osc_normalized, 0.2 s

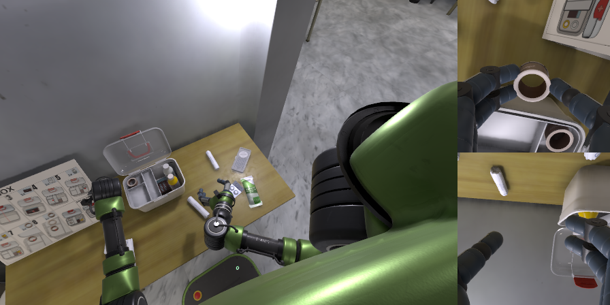R 417 -150 172, 82 -3 -58, -7 99 -14, 63, tips 0 -41 146, 12 40 147, -12 40 147. L 583 211 129, 6 18 -98, 98 18 9, 29, tips 0 24 145, 12 -22 147, -12 -23 146. Base. Camera 92 -36 947, 47 -28 -84, -51 -86 0

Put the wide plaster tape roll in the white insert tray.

[0.000, 0.000, 0.000, 0.000, 0.000, 0.000, -0.01, 0.000, 0.000, 0.000, 0.000, 0.000, 0.000, 0.000, 0.000, 0.000, -0.026, -0.272, 0.072, -0.158, 0.034, 0.022, 0.77, 0.000, 0.000, 0.000, 0.000, 0.000, 0.000, 0.000, 0.000, 0.000, 0.000, 0.000, 0.000]
